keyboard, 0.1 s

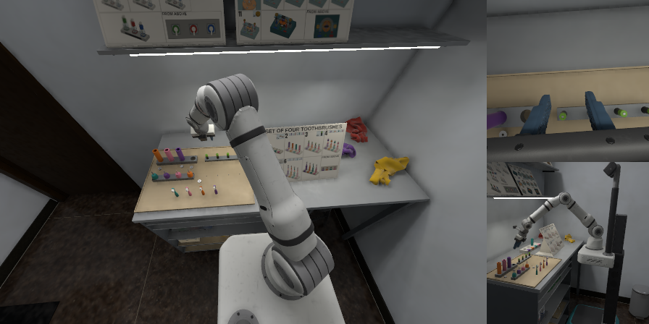R -202 609 666, -4 90 43, 99 -1 10, 46. Base. Camera 759, 0 77 63, 100 0 0

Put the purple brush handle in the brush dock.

> a22 s6 q3
